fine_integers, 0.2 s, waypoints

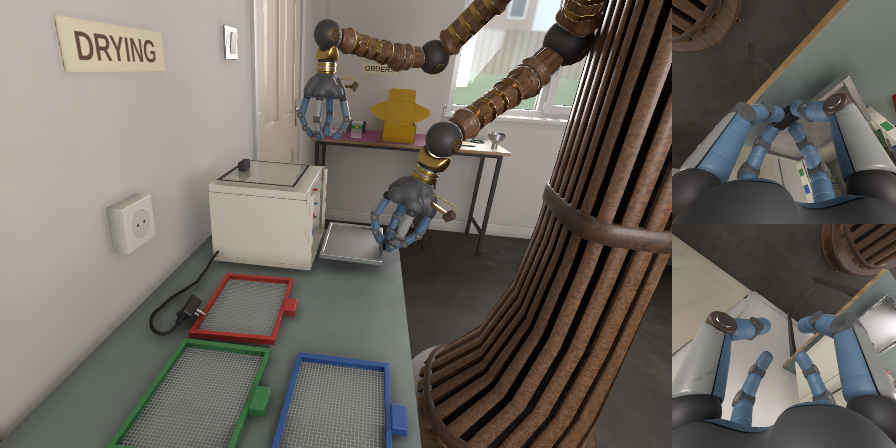R 653 -177 252, 0 0 -100, 0 100 0, 60, tips 0 -39 179, 40 0 179, 0 40 179, -40 0 179. L 383 117 46, 32 5 -95, -13 99 1, 33, tips 0 26 177, 13 0 176, -1 -26 177, -24 0 177. Base. Camera 332 1003 450, 20 -90 -39, -97 -24 6
65258,-17736,25203,-2,-31396,-34,5961,0,-3944,17900,3975,2,17869,0,3977,17870,-3976,2,17869,38267,11748,4562,-1876,28040,431,3264,0,2598,17694,1291,-13,17569,-130,-2625,17736,-2371,-13,17706,0,0,0

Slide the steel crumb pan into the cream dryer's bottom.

65280,-17710,25191,-3,-31394,-15,5981,0,-3949,17903,4014,2,17882,0,4015,17882,-4015,2,17882,39653,12060,4498,-1894,28109,350,1763,0,-472,15626,-2310,87,14869,569,1975,14236,1595,3,14610,-3,7,-2
